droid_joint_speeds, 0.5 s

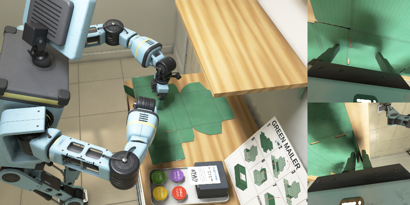R joints 111 36 -93 109 -86 63 -20, 457 -53 49, -1 40 -92, -100 -1 1, 19. L joints 112 17 -99 70 -80 87 -129, 552 102 16, -18 0 -98, 0 -100 0, 110. Torso joints 429. Base. Camera 325 -985 1188, 13 67 -73, 98 -18 1

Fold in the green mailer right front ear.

[-0.01, -0.02, 0.01, -0.02, 0.00, -0.01, -0.01, 0.91, 0.00, 0.00, 0.00, 0.00, 0.00, 0.00, 0.00, 0.00, 0.000, 0.000, 0.000, 0.000]
